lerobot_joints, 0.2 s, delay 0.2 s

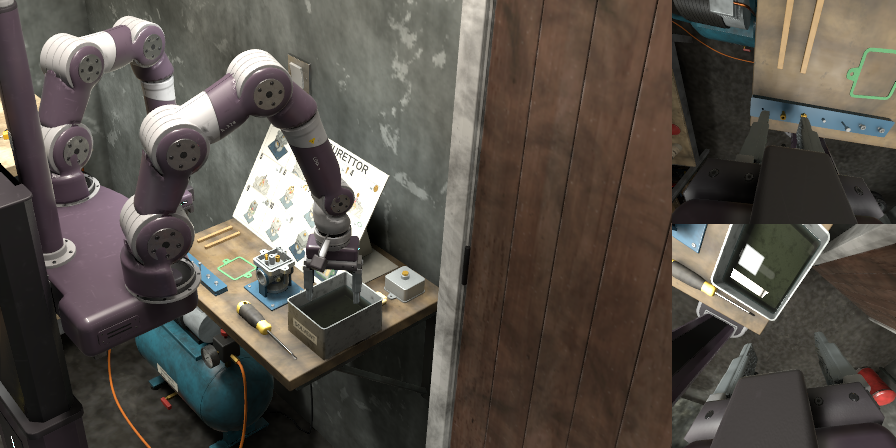R joints 15 16 35 108 0 21 -60, 372 -270 184, 1 0 -100, 70 -71 1, 79. L joints 14 24 57 95 -6 3 -9, 331 258 65, 1 1 -100, -1 -100 -1, 39. Torso joints 851. Base. Camera -500 -1341 1255, 53 64 -55, 77 -63 0
{"right_j1.pos": 14.7, "right_j2.pos": 16.4, "right_j3.pos": 35.0, "right_j4.pos": 107.7, "right_j5.pos": 0.2, "right_j6.pos": 20.5, "right_j7.pos": -59.7, "right_grip.pos": 85, "left_j1.pos": 14.3, "left_j2.pos": 24.3, "left_j3.pos": 57.5, "left_j4.pos": 95.2, "left_j5.pos": -6.3, "left_j6.pos": 2.5, "left_j7.pos": -8.6, "left_grip.pos": 42, "t1.pos": 850.6, "forward.pos": 0.0, "left.pos": 0.0, "turn_left.pos": 0.0}

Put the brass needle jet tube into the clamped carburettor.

{"right_j1.pos": 14.8, "right_j2.pos": 16.4, "right_j3.pos": 35.0, "right_j4.pos": 107.7, "right_j5.pos": 0.2, "right_j6.pos": 20.5, "right_j7.pos": -59.7, "right_grip.pos": 85, "left_j1.pos": 14.2, "left_j2.pos": 27.1, "left_j3.pos": 62.4, "left_j4.pos": 88.2, "left_j5.pos": -8.9, "left_j6.pos": 1.8, "left_j7.pos": -5.9, "left_grip.pos": 19, "t1.pos": 850.6, "forward.pos": 0.0, "left.pos": 0.0, "turn_left.pos": 0.0}
